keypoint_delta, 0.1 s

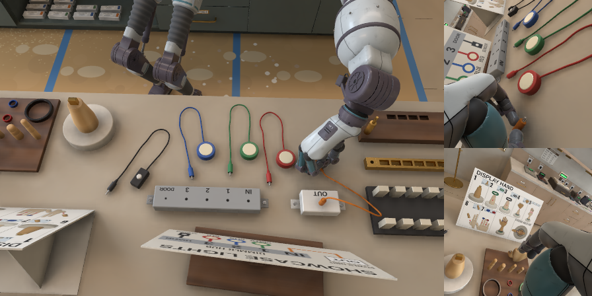R -458 498 628, 0 100 0, -42 0 -91, 119, tips 21 -14 152, 30 130 154, 6 130 155. L 254 810 380, 20 95 -24, 90 -8 44, 0, tips 24 -44 133, 27 -71 134, 9 -56 79. Camera 820, 0 88 48, 100 0 0

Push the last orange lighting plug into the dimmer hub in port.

R500500500 L496498497515499529521501521t503490495i501507497m500500500
